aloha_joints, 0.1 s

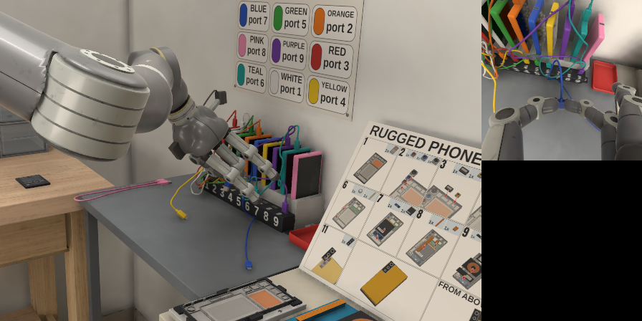R joints 86 107 78 123 59 -84 -9, 611 -207 120, 58 -22 -79, -23 -97 9, 7, tips 0 -17 159, 30 99 175, 0 13 160, -30 98 174. Torso joints 914. Base. Camera -263 -810 473, 80 53 -29, 56 -83 4
[1.507, 1.872, 1.353, 2.147, 1.035, -1.473, -0.161, 0.05, 0.000, -0.017, 0.159, 0.030, 0.099, 0.175, 0.000, 0.013, 0.160, -0.030, 0.098, 0.174, 0.914, 0.000, 0.000, 0.000]

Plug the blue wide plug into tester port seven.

[1.490, 1.944, 1.310, 2.130, 0.773, -1.451, -0.046, 0.00, 0.000, -0.001, 0.148, 0.030, 0.096, 0.175, 0.000, -0.011, 0.143, -0.030, 0.096, 0.176, 0.914, 0.000, 0.000, 0.000]
